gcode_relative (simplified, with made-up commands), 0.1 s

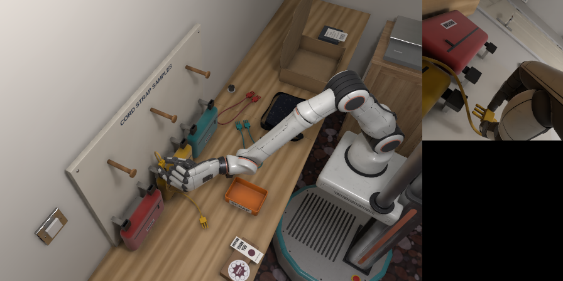R 648 550 269, 99 13 1, -13 99 -1, 9, tips 22 46 176, 22 89 179, 10 64 89, -15 61 79, -31 59 72. Camera 114 1022 1368, 34 -48 -81, -82 -57 0

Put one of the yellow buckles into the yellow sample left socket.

G91 G1 X2.7 Y0.3 Z-2.9 A0.0 B0.0 C0.0 S0.0
